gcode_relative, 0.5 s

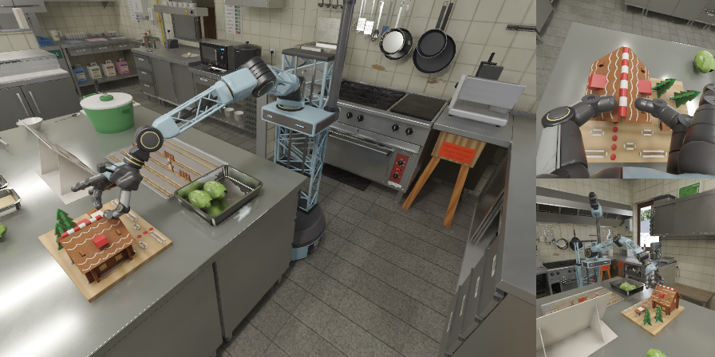R 1149 20 199, 72 -7 -69, 2 -99 13, 27, tips 0 -26 158, 30 123 158, 0 24 160, -30 125 157. Base. Camera 1345 827 794, -66 -49 -57, -62 79 3

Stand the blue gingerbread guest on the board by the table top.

G91 G1 X-0.5 Y-0.3 Z8.6 A0.0 B0.0 C0.0 S28.1
M100 (thumb) 0.0 -0.8 1.2
M100 (index) 0.0 -1.4 1.0
M100 (middle) 0.0 1.3 1.3
M100 (ring) 0.0 -1.2 0.9
